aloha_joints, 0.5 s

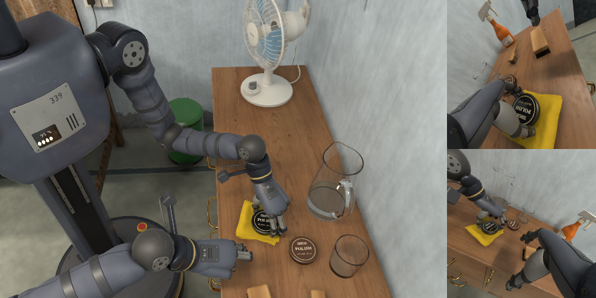R joints 68 21 -84 96 -123 47 -141, 510 100 127, -12 25 -96, 72 69 9, 92, tips 15 -7 125, 24 100 126, 6 100 125, -10 40 66, -22 39 59. L joints 5 11 11 109 -155 81 160, 500 293 27, 1 0 -100, -97 26 -1, 70, tips 16 -2 125, 24 -87 126, 6 -87 125, -10 -43 55, -22 -42 51. Torso joints 742. Camera 744 -152 859, -45 50 -74, 74 67 0
[0.087, 0.194, 0.200, 1.909, -2.712, 1.416, 2.786, 0.73, 0.016, -0.002, 0.125, 0.024, -0.087, 0.126, 0.006, -0.087, 0.125, -0.010, -0.043, 0.055, -0.022, -0.042, 0.051, 1.187, 0.361, -1.459, 1.669, -2.140, 0.825, -2.458, 0.96, 0.015, -0.007, 0.125, 0.024, 0.100, 0.126, 0.006, 0.100, 0.125, -0.010, 0.040, 0.066, -0.022, 0.039, 0.059, 0.742]

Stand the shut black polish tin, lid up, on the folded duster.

[0.087, 0.194, 0.200, 1.910, -2.712, 1.417, 2.787, 0.88, 0.015, 0.006, 0.124, 0.024, -0.096, 0.126, 0.006, -0.096, 0.125, -0.010, -0.042, 0.057, -0.022, -0.041, 0.053, 1.187, 0.361, -1.459, 1.669, -2.140, 0.825, -2.459, 0.96, 0.015, -0.007, 0.125, 0.024, 0.100, 0.126, 0.006, 0.100, 0.126, -0.010, 0.040, 0.067, -0.021, 0.039, 0.059, 0.742]
